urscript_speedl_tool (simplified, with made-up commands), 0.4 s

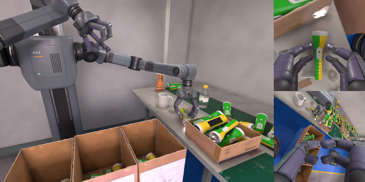R -133 33 677, 66 75 -8, 60 -59 -55, 0, tips 0 0 176, 22 13 130, -22 14 130, -22 -13 130. L 292 435 771, -2 98 -19, -99 0 10, 48, tips 22 33 176, 22 -34 176, -22 -31 176, -22 31 177. Camera 481, 0 34 94, 100 1 0

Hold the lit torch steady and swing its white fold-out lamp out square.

right: speedl(in_tool([0.000, 0.000, 0.000, 0.00, 0.00, 0.00]), a=5)
right: rq_move(255)
right: set_thumb([0.000, 0.000, 0.000])
right: set_index([0.000, 0.000, 0.000])
right: set_middle([0.000, 0.000, 0.000])
right: set_ring([0.000, 0.000, 0.000])
left: speedl(in_tool([0.000, 0.001, -0.155, 0.00, 0.00, 0.00]), a=5)
left: rq_move(135)
left: set_thumb([0.000, 0.007, 0.000])
left: set_index([0.000, -0.006, 0.000])
left: set_middle([0.000, -0.009, 0.000])
left: set_ring([0.000, 0.007, -0.002])
